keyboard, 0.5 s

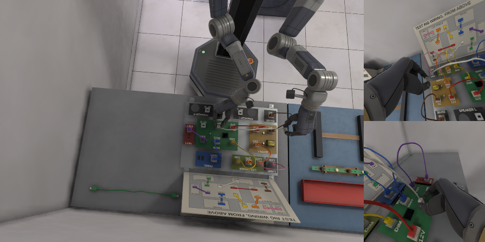R 181 1153 267, -11 73 -68, -99 -7 8, 2, tips 17 34 124, 16 57 126, 6 45 63, -10 43 56, -22 42 51. L 418 961 205, -22 98 -3, -13 0 99, 3, tips 16 -34 124, 16 -58 126, 7 -45 63, -10 -43 56, -22 -42 51. Base. Camera 1206, 1 97 24, 100 -1 0

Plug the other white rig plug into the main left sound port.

R> d1 w1 i6 j1 x2 thumb 1 -2 1 index 0 1 1 L> x3
